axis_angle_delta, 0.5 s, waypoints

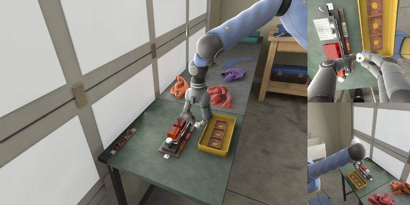R 653 -150 921, -1 1 -100, -100 7 1, 12, tips 0 -18 176, 15 17 178, -15 17 178. Base. Camera 373 521 1465, 52 -68 -51, -82 -57 -9

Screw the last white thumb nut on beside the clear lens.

position: 8.7 -11.0 0.8; rotation: -0.04 -0.01 1.00 16.7; gripper: 0.0; thumb: 0.0 1.1 -0.4; index: 0.0 -0.8 -0.3; middle: 0.0 -0.9 -0.3
base: 0.0 0.0 0.0
